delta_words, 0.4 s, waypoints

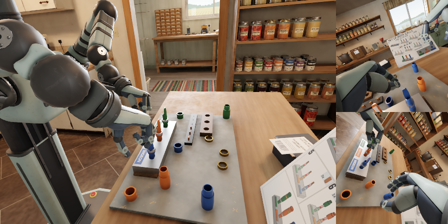R -87 241 320, -1 100 2, 74 0 67, 31, tips 12 18 104, 20 61 105, 5 62 105, -9 34 55. L -99 274 515, 17 83 -53, -96 27 12, 0, tips 13 -35 105, 14 -44 106, 6 -37 56, -8 -34 50. Base. Camera 460, -3 45 89, 100 8 0

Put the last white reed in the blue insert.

R right 1 away 1 tipaway 0 open 1t500500500i500499500m500500500r500500500 L left 3 down 33 near 3 tipaway 0t501492498i501507498m500500501r500500500 B500500500
